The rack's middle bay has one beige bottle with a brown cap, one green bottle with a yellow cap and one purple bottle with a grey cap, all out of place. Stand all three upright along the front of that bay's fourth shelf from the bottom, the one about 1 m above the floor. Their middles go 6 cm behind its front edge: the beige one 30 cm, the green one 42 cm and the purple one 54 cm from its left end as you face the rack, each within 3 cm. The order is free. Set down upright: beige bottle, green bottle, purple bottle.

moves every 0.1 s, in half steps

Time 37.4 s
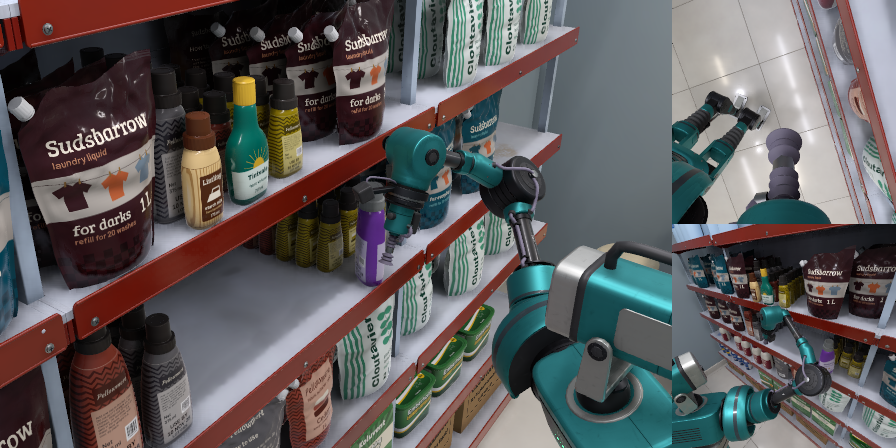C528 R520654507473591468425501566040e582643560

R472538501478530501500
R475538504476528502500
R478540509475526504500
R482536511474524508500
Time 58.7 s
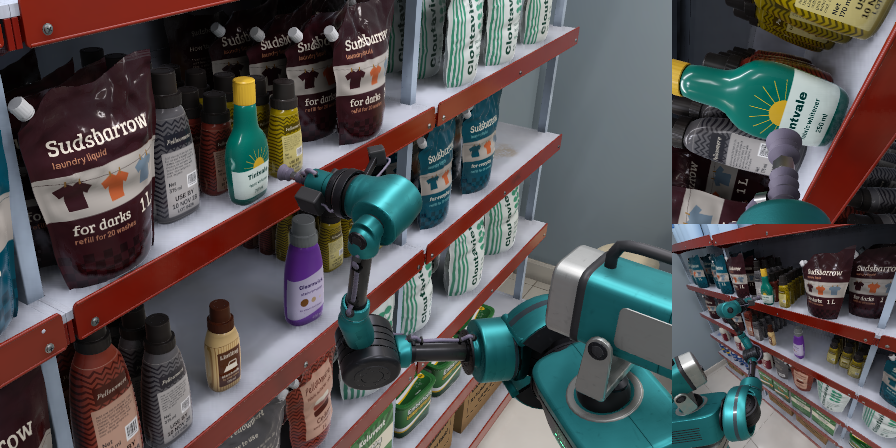C528 R481609497419500559529587540040e513678483

hold
hold
R484498511500498500460
R468496521500494500500
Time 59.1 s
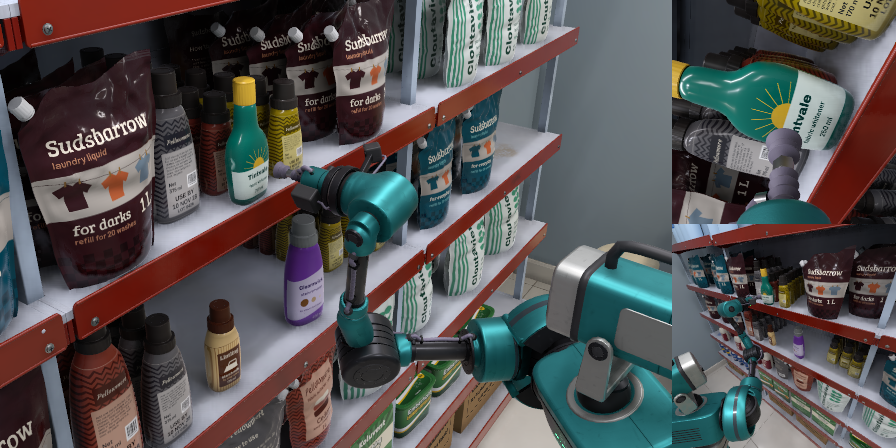C528 R478608498418500557529587541040e513678484

R464498526500494500500
R467500523
R478500516500498500500
R487500508
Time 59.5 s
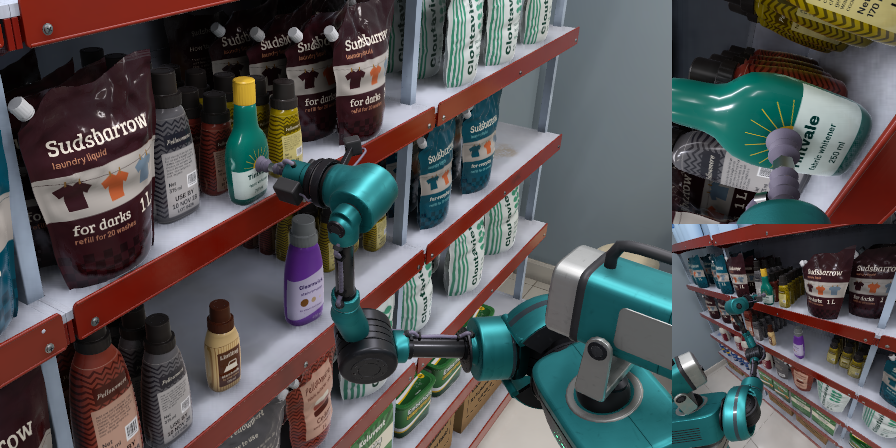C528 R472608503417500555528587541000e513678486

R494496504502500501500
R500492500
R508486496501500503500
R516480491503500503500
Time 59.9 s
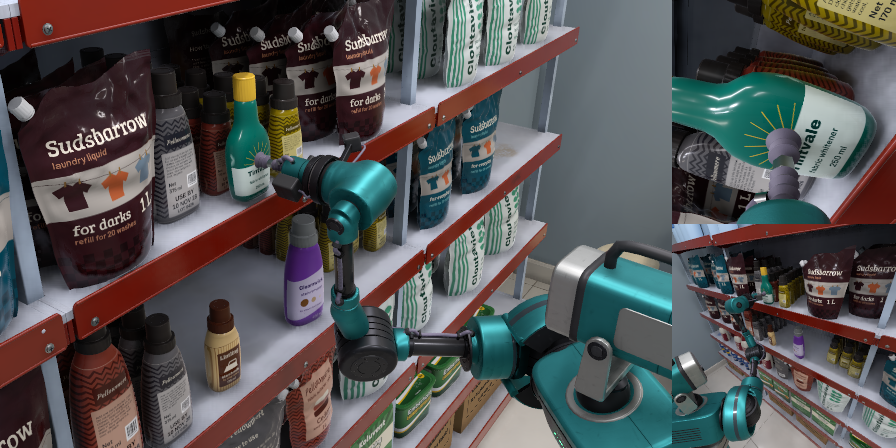C528 R473606502417498555527586543000e513677487

R527482482501500503500
R539490473
R548494465
R553496463500502500500
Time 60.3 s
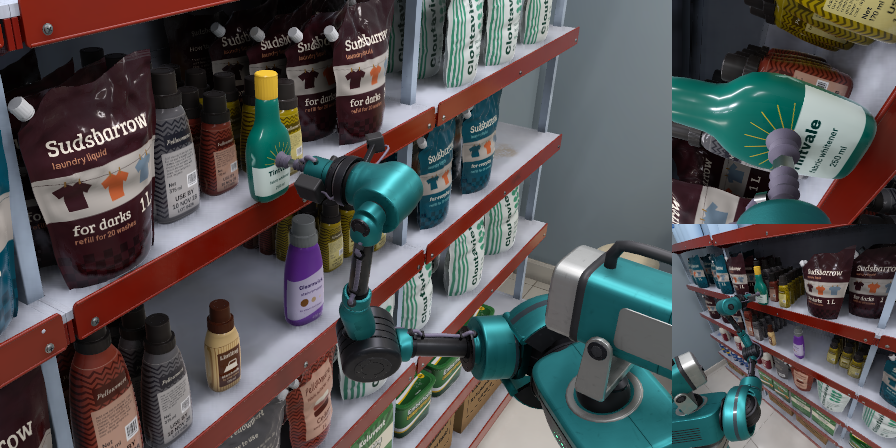C528 R482604496417498556526587543000e514675483

R547498467e508496465
R536498474e510500457
R520498486
R508498496
